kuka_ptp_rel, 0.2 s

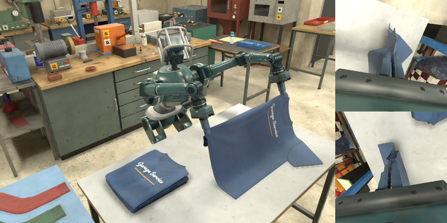R joints 123 33 -112 53 -73 80 108, 648 -306 1055, 41 1 -91, -91 0 -41, 4. L joints 123 35 -112 56 -75 81 108, 642 319 1053, 41 0 -91, 91 0 41, 5. Torso joints 253. Base. Camera 1366 -1051 1724, -71 52 -48, 61 79 -4

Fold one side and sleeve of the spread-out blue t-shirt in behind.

R: GRIP(0.0)
L: GRIP(0.0)
